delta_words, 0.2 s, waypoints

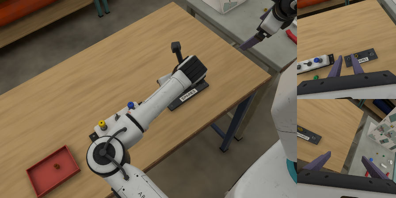R 326 656 683, -15 88 45, 62 -27 74, 128. L 10 731 524, -23 86 45, 89 0 45, 35. Base. Camera 860, -7 84 54, 100 9 0

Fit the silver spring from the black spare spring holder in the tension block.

R down 1 L right 44 down 1 away 28 tipaway 1 cw 3
